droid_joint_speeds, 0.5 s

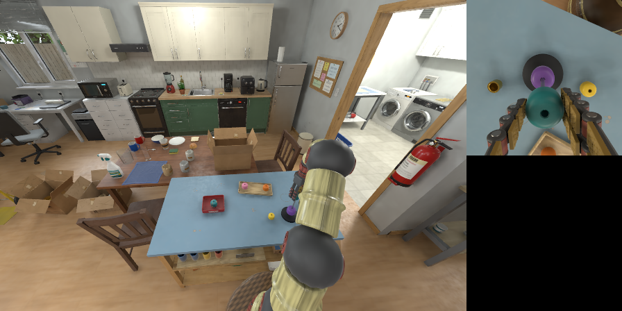R joints 57 21 30 81 1 48 -55, 369 -518 217, 1 1 -100, 5 100 1, 47. Torso joints 334. Base. Camera 48 139 1000, 67 -42 -61, -53 -85 0

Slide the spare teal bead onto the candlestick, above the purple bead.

[0.02, -0.01, 0.01, 0.01, 0.00, -0.01, -0.02, 0.70, 0.000, 0.000, 0.000, 0.000]
